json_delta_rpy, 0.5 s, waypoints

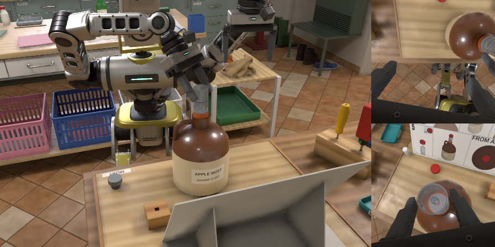R 427 175 301, 42 45 -79, 71 -70 -3, 52. L 376 308 377, 0 0 -100, 0 -100 0, 110. Base. Camera 1262 84 700, -86 5 -51, 7 100 -2

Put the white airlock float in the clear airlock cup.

{"right": {"position": {"x": -12.7, "y": -17.2, "z": 26.5}, "rotation": {"roll": 0.1, "pitch": 0.1, "yaw": 0.0}}, "left": {"position": {"x": 18.8, "y": 23.5, "z": -32.9}, "rotation": {"roll": 0.0, "pitch": -1.9, "yaw": 0.0}, "grip": 0.51}, "base": {"forward": -0.2, "left": 0.0, "turn_left": 0.0}}
